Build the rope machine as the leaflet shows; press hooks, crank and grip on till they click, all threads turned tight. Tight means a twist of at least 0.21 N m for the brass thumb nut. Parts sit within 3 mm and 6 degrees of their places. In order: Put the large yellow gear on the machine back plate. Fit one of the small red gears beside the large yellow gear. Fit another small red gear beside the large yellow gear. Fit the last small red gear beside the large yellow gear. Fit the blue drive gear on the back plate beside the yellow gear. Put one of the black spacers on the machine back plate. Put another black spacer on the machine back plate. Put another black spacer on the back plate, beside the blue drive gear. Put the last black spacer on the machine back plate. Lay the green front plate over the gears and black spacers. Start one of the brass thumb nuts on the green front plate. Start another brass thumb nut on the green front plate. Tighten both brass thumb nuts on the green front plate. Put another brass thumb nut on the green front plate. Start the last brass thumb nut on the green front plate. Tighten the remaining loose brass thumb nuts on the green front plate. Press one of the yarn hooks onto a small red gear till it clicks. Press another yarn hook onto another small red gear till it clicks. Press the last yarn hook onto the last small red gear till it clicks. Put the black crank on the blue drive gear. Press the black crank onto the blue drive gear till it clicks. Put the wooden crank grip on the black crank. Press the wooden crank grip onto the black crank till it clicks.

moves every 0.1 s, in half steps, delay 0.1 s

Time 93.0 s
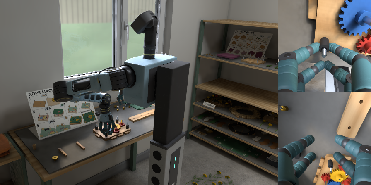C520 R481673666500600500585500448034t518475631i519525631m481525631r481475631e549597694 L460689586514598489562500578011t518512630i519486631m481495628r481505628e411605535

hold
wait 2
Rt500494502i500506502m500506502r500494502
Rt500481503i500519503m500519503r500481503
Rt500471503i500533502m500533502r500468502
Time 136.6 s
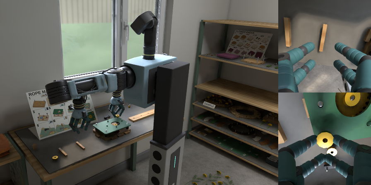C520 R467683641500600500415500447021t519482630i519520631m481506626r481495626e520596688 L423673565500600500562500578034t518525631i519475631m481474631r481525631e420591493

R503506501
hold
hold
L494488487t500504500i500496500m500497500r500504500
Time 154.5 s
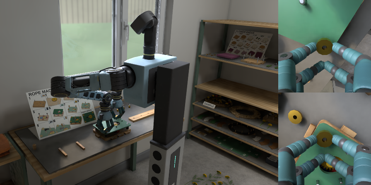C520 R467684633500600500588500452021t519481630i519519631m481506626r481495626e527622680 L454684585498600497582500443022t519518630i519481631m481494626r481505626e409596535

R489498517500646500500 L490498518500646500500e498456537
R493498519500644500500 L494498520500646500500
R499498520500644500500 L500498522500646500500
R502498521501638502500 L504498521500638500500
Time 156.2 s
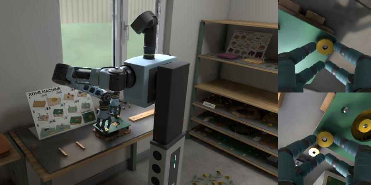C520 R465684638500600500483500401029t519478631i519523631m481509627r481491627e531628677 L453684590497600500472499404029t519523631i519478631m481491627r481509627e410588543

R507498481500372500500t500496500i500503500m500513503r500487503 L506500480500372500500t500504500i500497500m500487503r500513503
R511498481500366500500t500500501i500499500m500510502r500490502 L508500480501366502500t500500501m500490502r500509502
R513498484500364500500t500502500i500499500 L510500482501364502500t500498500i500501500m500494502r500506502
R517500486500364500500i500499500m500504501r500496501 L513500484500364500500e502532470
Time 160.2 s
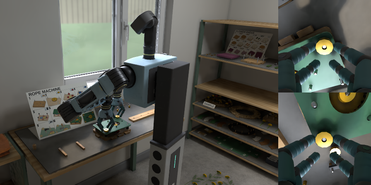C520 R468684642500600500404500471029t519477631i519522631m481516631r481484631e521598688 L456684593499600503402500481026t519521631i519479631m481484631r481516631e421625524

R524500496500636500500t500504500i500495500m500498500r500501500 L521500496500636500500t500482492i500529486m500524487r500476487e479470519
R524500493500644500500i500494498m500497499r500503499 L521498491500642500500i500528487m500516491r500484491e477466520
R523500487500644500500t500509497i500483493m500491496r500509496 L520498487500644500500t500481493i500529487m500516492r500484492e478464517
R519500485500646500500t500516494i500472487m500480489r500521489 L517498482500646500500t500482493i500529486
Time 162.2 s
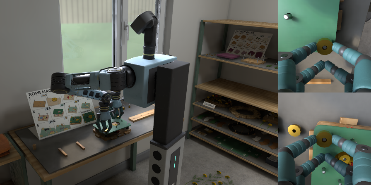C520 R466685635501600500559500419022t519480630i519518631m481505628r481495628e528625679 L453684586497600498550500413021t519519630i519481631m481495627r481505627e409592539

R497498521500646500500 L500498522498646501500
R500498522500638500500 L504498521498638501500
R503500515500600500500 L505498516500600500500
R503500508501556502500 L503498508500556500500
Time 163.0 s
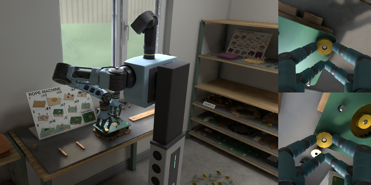C520 R465684639500600500462500407022t519480630i519518631m481505628r481495628e533630676 L453685591496600501453499412021t519519630i519481631m481495627r481505627e410586546

hold
R502500499502496499500t500509497i500484494m500490495r500510495 L502498499500496500500t500491497i500515494m500508496r500492496
R501500497502490499500t500499500i500499500m500499500r500499500 L501498497500490500500t499500500i500501500m500499500r500499500
R499498496500470500500t500498500i500502500m500502500r500498500 L499498496500470500500t500502500i500498500m500498500r500502500
R499498491500448500500t500496500i500504500m500504500r500496500 L499500491500446500500t500504500i500496500m500496500r500504500
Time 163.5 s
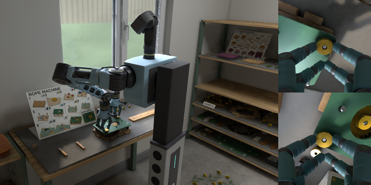C520 R465684639500600500469500405025t519478630i519520631m481506628r481492628e532630676 L453684590496600501459500409025t519521630i519479631m481493628r481507628e410586546

R503500486500414500500t500493500i500507500m500514501r500488501 L500500486500414500500t500507500i500494500m500488501r500513501
R507500481500388500500m500515502r500486502 L504500481500388500500t500507500i500494500m500486502r500515502
R508498480500372500500t500499500i500503499m500514502r500487502 L506500480500372500500t500503501i500497500m500486503r500514503
R511498481500366500500t500502501i500501500m500509502r500491502 L508500480500366500500t500499501m500491502r500509502e498530468
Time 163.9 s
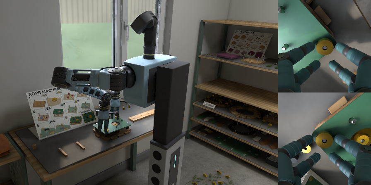C520 R466685636500600500529500404037t519473630i519526631m481520630r481480630e530626678 L453684588497600499519499402038t519528631i519474631m481481630r481520629e409591540

R513498484500364500500 L510500482500364500500m500494501
R516500487500364500500m500503501r500497501 L513498484500364500500m500497501r500503501
R518500491499364498500r500498500e488466518 L516498487500364500500
R519498492500364500500 L518500491501364502500
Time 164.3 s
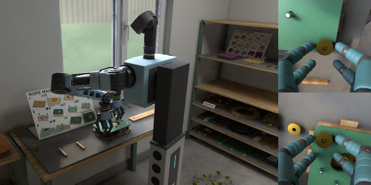C520 R468685634500600500590500457035t519475631i519526631m481525631r481476631e527621681 L455684585499600497585499448035t519525631i519474631m481475631r481525631e409597535

R519498497500364500500m500501500r500499500 L518500495501364502500
R522498500500364500500t500499500 L521500498501364502500
R519498504500364500500 L520500501500364500500
R520500508500364500500 L519500504500364500500
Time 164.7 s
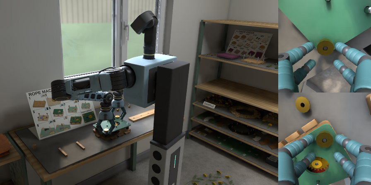C520 R471684634500600500592500538035t519474631i519526631m481525631r481475631e527616684 L458684584501600497596500528035t519525631i519474631m481475631r481525631e411604531

R518500512500364500500 L517500508500364500500e509532489
R514500514500364500500 L515500512501364502500
R509498518502364499500 L511500517501364502500
R505498518502364499500 L508500516501364502500
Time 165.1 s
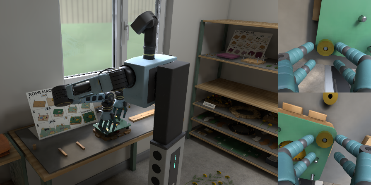C520 R474685636500600500534500594036t519474631i519526631m481526631r481475631e527610687 L460684587503600499543500590035t519525631i519474631m481475631r481525631e413610529

R501498516500364500500 L504500517502364499500
R499498517499364498500e491464508 L501500516503364501500
R494500516500364500500 L497500517500364500500
R491500515500364500500 L494500516500364500500
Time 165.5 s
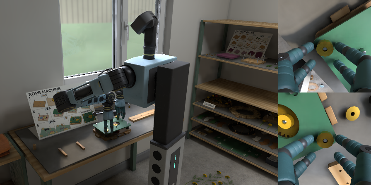C520 R473684639500600500453500588036t519474631i519526631m481526631r481475631e526604689 L460684590503600502462499593035t519525631i519474631m481475631r481525631e416617527

R487500513500364500500 L490500514500364500500e516528492
R485498510500364500500 L488498510501364502500e515524490
R484498505500364500500 L486498507501364502500e516524487
R482498502500364500500 L483500504501364502500e517526486
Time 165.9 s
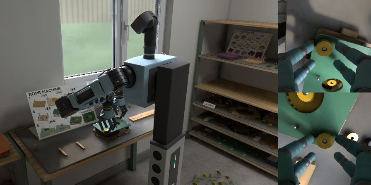C520 R471685641500600500403500524036t519474631i519526631m481526631r481475631e523600689 L458684592500600503406499534035t519525631i519474631m481475631r481525631e419621525

R483498499500364500500 L483500499500364500500
R482498498500372500500 L483500499500372500500
R489500498500410500500 L489500498501412502500
L494500499501456502500
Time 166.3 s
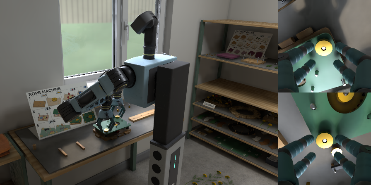C520 R468684641500600500413500451036t519474631i519526631m481526631r481475631e519596687 L455685592498600503408499461035t519525631i519474631m481475631r481525631e422626522

hold
R502498499500496500500
L503498501500500500500
hold
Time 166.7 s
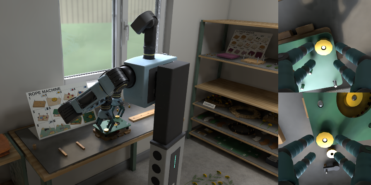C520 R467684641500600499416500445036t519474631i519526631m481526631r481475631e519596687 L455685592498600503411499455035t519525631i519474631m481475631r481525631e422626522

Rt500507500i500493500m500494500r500506500 Lt500493500i500506500m500506500r500494500
R500500500500504500500t500504499i500497499m500497499r500502499 L504500499500504500500t500489500i500512500m500511500r500489500
R500500500500508500500t500509498i500487497m500487497r500512497 L506498501500508500500t500498499i500503499m500503499r500497499
R503500501500512500500t500505500i500495500m500495500r500504500 L506498501500510500500t500493497i500512496m500512496r500488496
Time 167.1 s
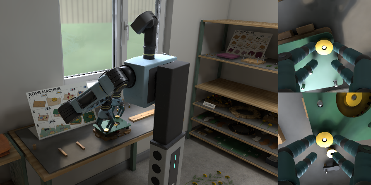C520 R467685641500600499415500447026t519479631i519521631m481521630r481479630e519596687 L455684593498600503410499457025t519520632i519479631m481482631r481518631e422626523

R503498501501516502500t500499501i500499501 L506500501500514500500t500486494i500521491m500520491r500480491
R506498501501532502500t500499500i500502500m500498501r500501501 L507500500500532500500t500480491i500527487m500526487r500474487
R511500502500556500500m500497501r500503501 L511498502500558500500t500481492i500526488m500519490r500481490
R517500503500592500500 L516498502500592500500t500480492i500527488m500514493r500486493
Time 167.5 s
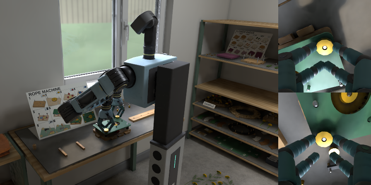C520 R468684642500600500407500464027t519478631i519521631m481516631r481483631e520597688 L456685593498600503403499474022t519519630i519481630m481495626r481505626e422626523

R521500503500620500500t500506498i500492498m500495498r500505498 L521498498500620500500e479472519
R524500496500638500500t500513496i500481494m500485493r500514494 L523498495500636500500
R524498493500644500500t500519493i500472488m500476487r500523488 L522498490500642500500
R523500487500646500500t500519493i500472487m500478488r500521489 L520498487500644500500
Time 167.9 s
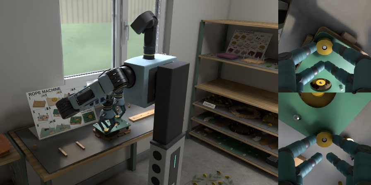C520 R471685642500600500408500540022t519481630i519519631m481505627r481493627e525601689 L459685592501600504413499550021t519518630i519481630m481495626r481505626e418621526

R521500484500646500500t500519493i500471487e513522498 L518498483500646500500
R516498480500644500500i500471486r500516491 L513498480500646500500
R510498479500644500500 L509498477498646501500
R506500477500646500500 L503498476498644501500e482460512
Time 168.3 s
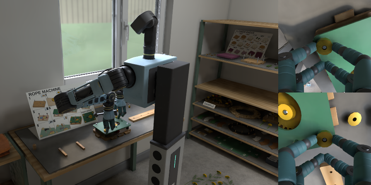C520 R474685639500600500473500596021t519481630i519519631m481504627r481494627e527605688 L462685589503600502484499599021t519518630i519481630m481495626r481505626e415615528

R501500476501646502500 L499498477500644500500e482456512
R496500476501646502500 L493498478500644500500
R491500479500646500500 L490498481500646500500
R488500482500646500500 L485498484500646500500
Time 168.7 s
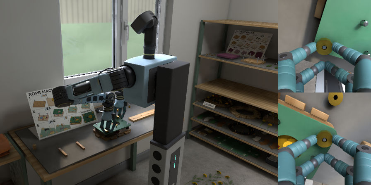C520 R473685635500600500558500581021t519481630i519519631m481504627r481494627e527612686 L461685585503600499567499575021t519518630i519481630m481495626r481505626e412608530

R483500485500646500500 L482498488500646500500
R481500489501644502500 L478498493500644500500t500482493i500529487
R480500494501644502500 L479498497498644501500e488456522
R478500500501646502500 L481498503498644501500e490456528
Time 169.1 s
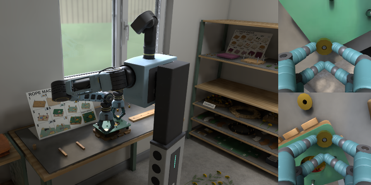C520 R470685633500600501600500506021t519481630i519519631m481504627r481494627e526618683 L457685584501600497600499495021t519518630i519481631m481495626r481505626e410601532

R479500504500646500500 L481498508500646500500e492452532
R482498509500646500500 L484498513500646500500e495456532
R484498513501644502500 L487498516500646500500
R489500517501644502500 L490498518500646500500
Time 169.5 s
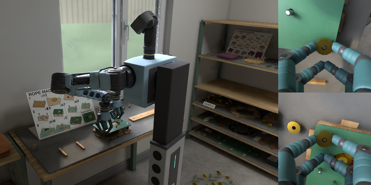C520 R466685634501600500568499426021t519481630i519519631m481504627r481494627e527624679 L453685586497600498559500419021t519518630i519481631m481495626r481505626e409593538

R493500519501644502500 L495498522500646500500
R497500521501646502500 L500498522500644500500
R502498521501638502500e519520490 L504498521500638500500
R503498515500600500500 L505498516500600500500
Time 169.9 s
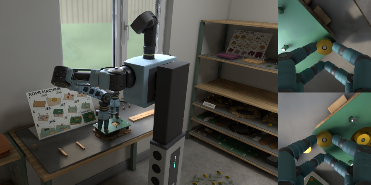C520 R465685638500600500486500401021t519481630i519519631m481504627r481494627e531629677 L453685589497600500476500403021t519519630i519481631m481495626r481505626e410587545

R503500508500556500500 L506498508500556500500
hold
hold
R502498499
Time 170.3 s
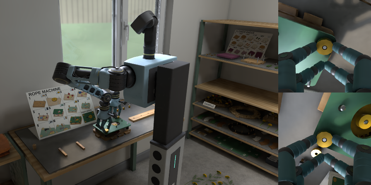C520 R465685639501600500463500407021t519481630i519519631m481504627r481494627e532629676 L453685591497600501453500412021t519519630i519481631m481495626r481505626e410585547

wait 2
R502500499500498500500t500510497i500484494m500492496r500508496 L502498499500496500500t500490497i501515495m500507497r500493497
R501500497500490500500t500501500i500499500m500499500r500499500 L502498499500490500500t500501500i500501500m500499500r500499500
R501498494500470500500t500498500i500502500m500502500r500498500 L499498496500470500500t500502500i500498500m500498500r500502500
R501498490500446500500t500496500i500504500m500504500r500496500 L499500491500448500500t500504500i500496500m500496500r500504500
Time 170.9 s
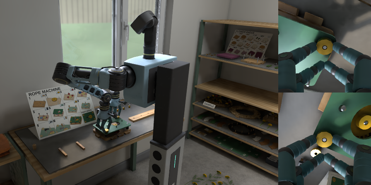C520 R465685639501600500469500405025t519479631i519521631m481505627r481492627e531629677 L453685590497600501459500409025t519521631i519480631m481493627r481507627e410586546

R503500486500416500500t500493500i500506500m500513502r500489502 L500500486500414500500t500506500i500493500m500489502r500512502
R505500482500388500500t500493500i500507500m500515503r500487503 L504500481500388500500t500506500m500487503r500514503
R508498480500372500500t500497500i500503500m500514503r500488503 L506500480500372500500t500503500i500497500m500487503r500513503
R511498481500366500500t500501500m500510502r500491502 L508500480500366500500t499500500m500491502r500509502
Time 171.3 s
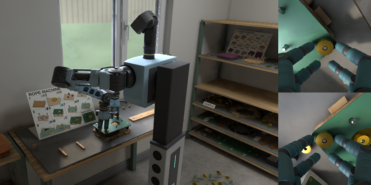C520 R466685636501600500529500404038t519473631i519527631m481519630r481480630e529626678 L453685588497600499518499402037t519527631i519474631m481481629r481519629e409591541

R513498484500364500500i500499500m500506501 L510500482500364500500i500501500m500494502r500506502e502534470
R514500486500364500500m500504501 L513500484500364500500m500496501r500504501
R517500489500364500500 L516500487500364500500t500499500
R520500494500364500500r500499500 L518500491500364500500
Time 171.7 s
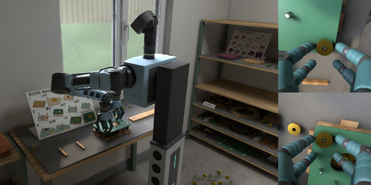C520 R468685634500600501591500458035t519475631i519526631m481525631r481476631e527621681 L455685585499600497585499448036t518526631i519474631m481475631r481525631e409597535

R522498497499364498500 L518500495500364500500
R522498500499364498500 L519500497500364500500
R519498504500364500500 L520500501500364500500e509534485
R517500508500364500500 L519500507500364500500
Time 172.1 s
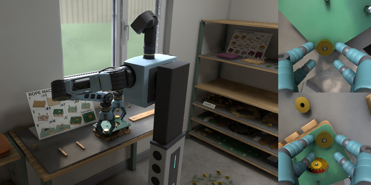C520 R471685634500600501592500539035t519475631i519526631m481525631r481475631e527616684 L458685584502600497596499528035t518526631i519475631m481475631r481525631e411604531

R516500513500366500500 L518500510500364500500
R514498514499364498500 L515498512500364500500
R511498517500364500500e497462514 L512498514500364500500
R507498517500364500500 L508500516500364500500
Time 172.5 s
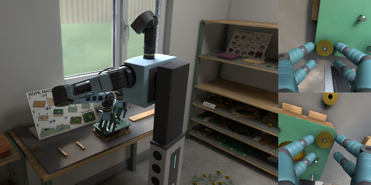C520 R474685636500600500533500594035t519475631i519526631m481525631r481475631e527610687 L461685587504600499544499590035t518526631i519475631m481475631r481525631e413610529

R502500518500364500500 L504500517500364500500
R498500518500364500500 L499500517501364502500e513528494
R495498518500364500500 L497500517501364502500
R491498515500364500500 L494500516500364500500
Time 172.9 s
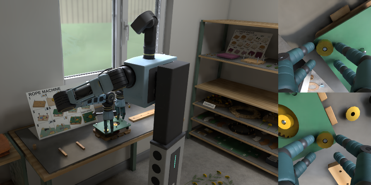C520 R473685639499600500453500588035t519475631i519526631m481525631r481475631e526604689 L461685590503600502463499593035t518526631i519475631m481475631r481525631e416616527

R487498513502364499500 L492500513500364500500
R485498510502364499500 L488498510500364500500
R483498504500364500500 L486500507500364500500
R482500502500364500500 L483500504501364502500
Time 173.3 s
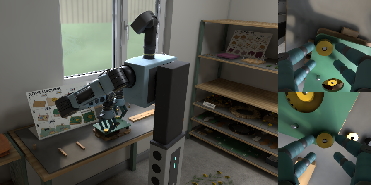C520 R471685641500600500403500524035t519475631i519526631m481525631r481475631e523600689 L458685592501600503406500534035t518526631i519475631m481475631r481525631e419622525

R480500499500364500500 L483500499501364502500e517524486
R482500498500372500500 L483498499501372502500
R489498498500410500500 L487498499500410500500
R494498499
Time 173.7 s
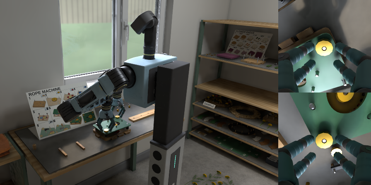C520 R467685641500600500413500451035t519475631i519526631m481525631r481475631e519597687 L455685592498600503408499461035t518526631i519475631m481475631r481525631e422626523

L500500500500486500500
hold
hold
R502500499500504500500t500505500i500494500m500494500r500505500 L504500499500504500500t500494500i500506500m500505500r500495500
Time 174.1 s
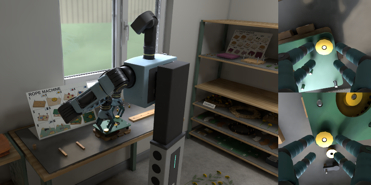C520 R467685641500600500416500446035t519475631i519526631m481525631r481475631e519597687 L455685593498600503411499455035t518526631i519475631m481475631r481525631e422626523

R504498499500506500500i500496500m500496500r500504500 L504498499500508500500t500496500i500504500m500503500r500497500
R504498499500510500500t500507498i500488497m500488497r500511497 L504498499500512500500t500489497i500517495m500517495r500483495
R504498499500514500500t500516494i500475490m500475490r500525490 L504498499500516500500t500495500i500505500m500504500r500496500
R506500501500534500500t500524489i500464480m500464480r500535481e500498500 L507500500500532500500t500501501i500499501m500503501r500497501
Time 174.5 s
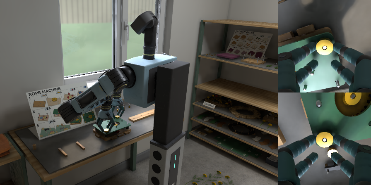C520 R467685642500600500413500451023t519480630i519520630m481513629r481486628e519597687 L455685593498600503408499461024t518520630i519480631m481485629r481515629e422626523

R509498503500558500500t500524488i500463479m500470481r500530482 L511498502500556500500i500499500m500500502r500500502
R517498503500592500500t500526488i500463478m500478485r500522486 L516500502500592500500t500501500m500502501r500498501
R521498503500618500500i500463479m500478486 L519500500500620500500t500488496i500517494m500514495r500486495
R524498496500636500500 L523500495500636500500t500478490i500531485m500527485r500473485e478468517
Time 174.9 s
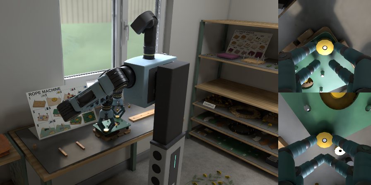C520 R470685642500600500400500497021t519482629i519519630m481505625r481495625e522598688 L457685593500600503400499509025t519521631i519479631m481487630r481513630e420624525

R524498493500644500500 L522498490500642500500t500472486i500540476m500533477r500467477
R521498488500646500500 L520498487500644500500i500539477m500525483r500475483
R519498485500646500500 L518498483500646500500t500473487i500539476m500524483
R516498480500646500500 L513498480500646500500
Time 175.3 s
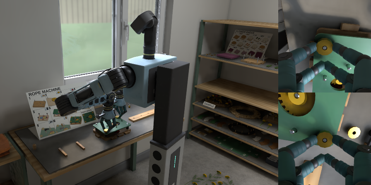C520 R473685640500600500434500576021t519482629i519519630m481505626r481495625e526603689 L461685591502600503443499582022t519519630i519481631m481495626r481505626e417618528

R512498478500646500500 L509498477500646500500e481462510
R506498477500646500500 L503498476500644500500e481458510
R502498477500644500500 L499498477500644500500
R497498478501644502500 L493498478500644500500
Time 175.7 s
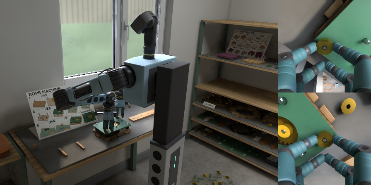C520 R474685637500600501517499598021t519482629i519519630m481505626r481495625e527609687 L461685587504600500528499596021t519519630i519481630m481495626r481505626e413611529

R493500478501644502500 L490498481500644500500
R491500482501640502500 L487498484500640500500
R488498486498632501500 L485498488500630500500e488460515
R489498491498606501500 L487498492500606500500
